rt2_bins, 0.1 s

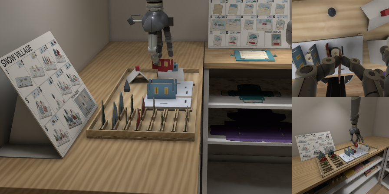R 605 -146 132, -2 -3 -100, -21 -98 4, 0, tips 0 -10 175, 30 95 176, 0 9 177, -30 95 176. Base. Camera 525 1552 531, 7 -95 -31, -100 -7 -2

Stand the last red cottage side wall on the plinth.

0 128 126 118 127 128 136 255 128 128 128 128 128 128 128 128 128 128 128 128 128 128 128
